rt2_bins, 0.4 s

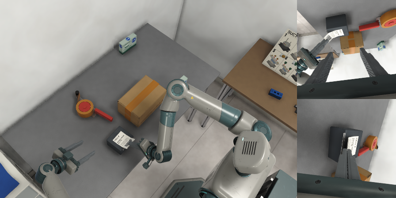R 567 94 109, 77 4 -64, 64 3 77, 0. L 687 302 248, 0 -85 -53, 100 0 0, 74. Base. Camera 221 552 1574, 27 -44 -86, -77 -63 8

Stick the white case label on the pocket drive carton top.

0 137 111 197 128 128 128 255 127 128 129 128 128 128 108 128 128 128
